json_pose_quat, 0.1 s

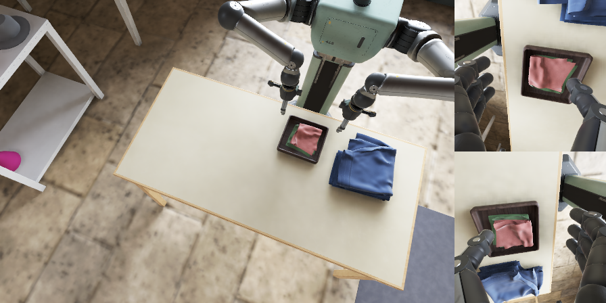R 364 -142 231, -15 5 -99, -99 -2 15, 99, tips 0 -59 145, 23 58 147, 0 58 147, -23 58 146. L 358 119 231, -14 -7 -99, 99 1 -14, 99, tips 0 59 145, 23 -58 146, 0 -57 147, -23 -57 147. Base. Camera 1143 -73 1443, -33 -18 -93, -39 92 -3
{"right": {"position": [0.364, -0.142, 0.231], "rotation": [0.033, 0.712, -0.698, -0.072], "gripper": 0.099, "thumb": [0.000, -0.059, 0.145], "index": [0.023, 0.058, 0.147], "middle": [0.000, 0.058, 0.147], "ring": [-0.023, 0.058, 0.146]}, "left": {"position": [0.358, 0.119, 0.231], "rotation": [0.027, -0.698, -0.711, 0.075], "gripper": 0.099, "thumb": [0.000, 0.059, 0.145], "index": [0.023, -0.058, 0.146], "middle": [0.000, -0.057, 0.147], "ring": [-0.023, -0.057, 0.147]}, "base": [0.000, 0.000, 0.000]}

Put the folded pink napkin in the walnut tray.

{"right": {"position": [0.365, -0.148, 0.234], "rotation": [0.039, 0.712, -0.697, -0.072], "gripper": 0.100, "thumb": [0.000, -0.059, 0.146]}, "left": {"position": [0.358, 0.122, 0.234], "rotation": [0.032, -0.698, -0.711, 0.076]}}
